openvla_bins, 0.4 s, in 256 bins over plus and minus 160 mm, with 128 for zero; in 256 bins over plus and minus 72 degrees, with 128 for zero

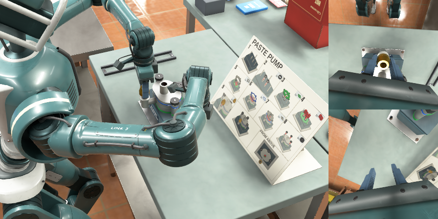R 94 67 1263, 0 74 67, 37 -62 69, 46. L -67 -64 1401, 0 74 67, -22 -66 72, 35. Base. Camera 1044, 0 -74 -68

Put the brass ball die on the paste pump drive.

128 128 128 128 128 128 106 129 134 133 128 128 128 0 128 128 128
